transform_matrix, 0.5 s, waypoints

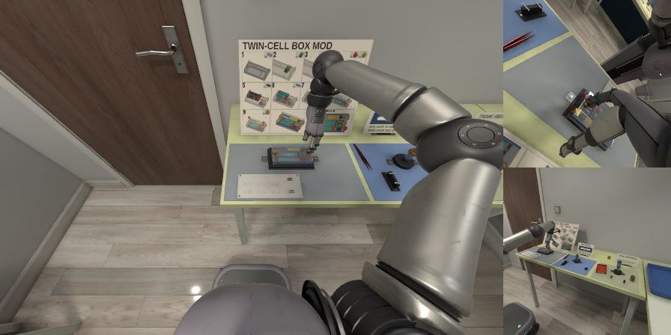R 522 -187 70, 34 -3 -94, -94 7 -34, 79, tips 13 -7 104, 20 85 106, 5 83 105, -8 34 55. Base. Camera 123 0 458, 58 1 -82, 1 -100 0
matrix: -0.078 -0.938 0.337 0.522 -0.997 0.073 -0.026 -0.187 -0.001 -0.338 -0.941 0.070; gripper: 0.079; thumb: 0.013 -0.007 0.104; index: 0.020 0.085 0.106; middle: 0.005 0.083 0.105; ring: -0.008 0.034 0.055
base: 0.000 0.000 0.000

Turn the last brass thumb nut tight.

matrix: -0.977 -0.200 0.074 0.491 -0.214 0.917 -0.338 -0.225 0.000 -0.346 -0.938 0.066; gripper: 0.080; thumb: 0.013 -0.007 0.105; index: 0.020 0.085 0.105; middle: 0.005 0.088 0.106; ring: -0.008 0.033 0.055
